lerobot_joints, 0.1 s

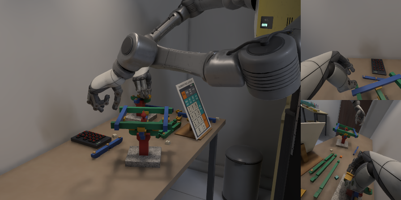R joints 13 87 -45 104 123 -37 -51, 427 -472 913, -18 16 -97, 68 73 -1, 23, tips 15 29 134, 26 69 135, 7 68 135, -11 47 60. L joints 56 28 -66 94 41 -54 70, 674 -69 1007, -14 -36 -92, -96 29 4, 25, tips 15 -30 134, 26 -71 136, 7 -72 136, -11 -43 71. Torso joints 871. Base. Camera 797 794 1288, -28 -92 -29, -96 29 0
{"right_j1.pos": 13.1, "right_j2.pos": 86.9, "right_j3.pos": -45.4, "right_j4.pos": 103.7, "right_j5.pos": 123.0, "right_j6.pos": -36.8, "right_j7.pos": -51.3, "right_grip.pos": 22, "right_thumb_x.pos": 15.1, "right_thumb_y.pos": 29.5, "right_thumb_z.pos": 133.9, "right_index_x.pos": 26.0, "right_index_y.pos": 69.1, "right_index_z.pos": 135.2, "right_middle_x.pos": 7.3, "right_middle_y.pos": 68.2, "right_middle_z.pos": 135.3, "right_ring_x.pos": -10.9, "right_ring_y.pos": 46.8, "right_ring_z.pos": 60.4, "left_j1.pos": 56.2, "left_j2.pos": 27.9, "left_j3.pos": -66.1, "left_j4.pos": 93.7, "left_j5.pos": 40.6, "left_j6.pos": -54.1, "left_j7.pos": 69.7, "left_grip.pos": 24, "left_thumb_x.pos": 15.2, "left_thumb_y.pos": -30.0, "left_thumb_z.pos": 134.3, "left_index_x.pos": 26.0, "left_index_y.pos": -71.0, "left_index_z.pos": 135.7, "left_middle_x.pos": 7.0, "left_middle_y.pos": -71.5, "left_middle_z.pos": 135.5, "left_ring_x.pos": -10.6, "left_ring_y.pos": -43.1, "left_ring_z.pos": 71.3, "t1.pos": 871.1, "forward.pos": 0.0, "left.pos": 0.0, "turn_left.pos": 0.0}

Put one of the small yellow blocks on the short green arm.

{"right_j1.pos": 13.1, "right_j2.pos": 86.9, "right_j3.pos": -45.4, "right_j4.pos": 103.6, "right_j5.pos": 123.0, "right_j6.pos": -36.8, "right_j7.pos": -51.3, "right_grip.pos": 29, "right_thumb_x.pos": 14.1, "right_thumb_y.pos": 24.5, "right_thumb_z.pos": 133.9, "right_index_x.pos": 25.9, "right_index_y.pos": 74.1, "right_index_z.pos": 135.2, "right_middle_x.pos": 7.3, "right_middle_y.pos": 74.2, "right_middle_z.pos": 135.3, "right_ring_x.pos": -10.9, "right_ring_y.pos": 46.1, "right_ring_z.pos": 60.7, "left_j1.pos": 56.2, "left_j2.pos": 27.9, "left_j3.pos": -66.1, "left_j4.pos": 93.7, "left_j5.pos": 40.6, "left_j6.pos": -54.1, "left_j7.pos": 69.7, "left_grip.pos": 25, "left_thumb_x.pos": 14.7, "left_thumb_y.pos": -29.3, "left_thumb_z.pos": 134.4, "left_index_x.pos": 25.9, "left_index_y.pos": -71.1, "left_index_z.pos": 135.7, "left_middle_x.pos": 7.0, "left_middle_y.pos": -71.6, "left_middle_z.pos": 135.5, "left_ring_x.pos": -10.6, "left_ring_y.pos": -43.1, "left_ring_z.pos": 71.4, "t1.pos": 871.1, "forward.pos": 0.2, "left.pos": 0.2, "turn_left.pos": 0.0}
